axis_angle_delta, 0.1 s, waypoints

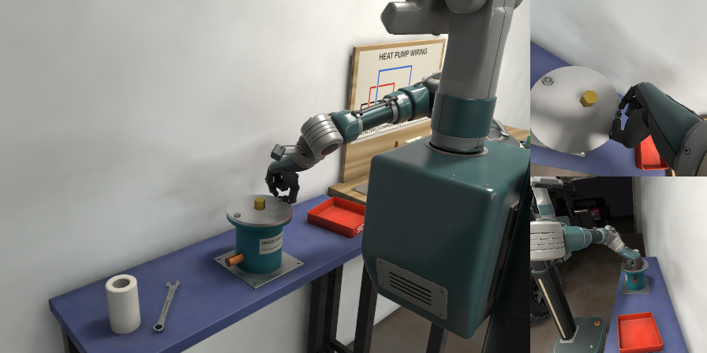R 505 -138 931, 4 -1 -100, 99 -14 4, 10, tips 17 29 106, 17 65 108, 7 43 74, -10 41 66, -22 39 59. Camera -198 606 1407, 66 -65 -38, -69 -72 2

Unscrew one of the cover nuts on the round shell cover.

position: 0.1 0.0 -0.1; rotation: -0.03 0.00 -1.00 28.4; gripper: 1.1; thumb: 0.0 0.0 0.0; index: 0.0 0.0 0.0; middle: 0.0 0.0 0.0; ring: 0.0 0.0 -0.1; little: 0.0 0.0 0.0
